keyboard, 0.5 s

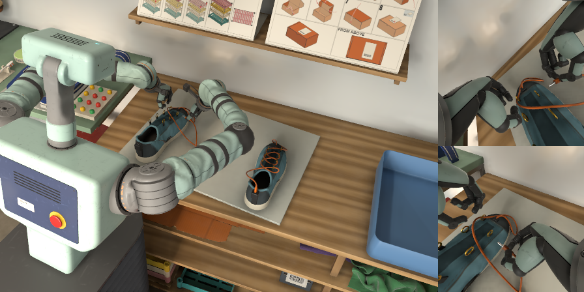R -60 1050 1208, -58 79 -21, 29 44 85, 0, tips 15 31 91, 16 45 92, 5 38 53. L -145 1029 1260, 8 99 -12, -42 -7 -91, 5, tips 14 -27 91, 15 -53 92, 5 -36 62. Base. Camera 1123, 4 70 72, 100 -5 0

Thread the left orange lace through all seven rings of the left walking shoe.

R> a18 f9 w14 k1 q1 j1 L> d10 f3 s5 j1 x1
